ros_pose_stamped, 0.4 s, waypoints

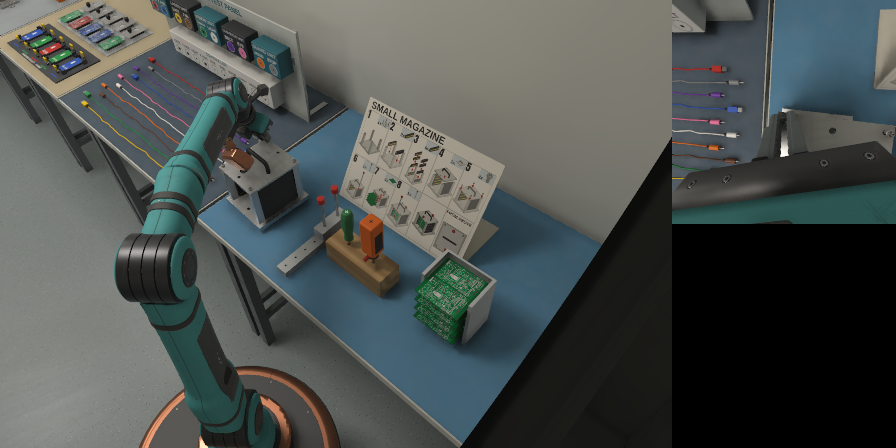R 643 344 166, 42 6 -91, 15 -99 0, 10. Base. Camera -100 -608 1142, 47 45 -76, 62 -78 -8
pose: {position: {x: 0.6435, y: 0.3441, z: 0.1663}, orientation: {x: -0.974, y: -0.073, z: -0.216, w: 0.015}}
gripper: {position: 0.0097}
base: {forward: 0.0000, left: 0.0000, turn_left: 0.000}

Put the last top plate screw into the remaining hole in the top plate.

pose: {position: {x: 0.6439, y: 0.3434, z: 0.1647}, orientation: {x: -0.974, y: -0.073, z: -0.216, w: 0.015}}
gripper: {position: 0.0207}
base: {forward: 0.0002, left: 0.0000, turn_left: 0.000}
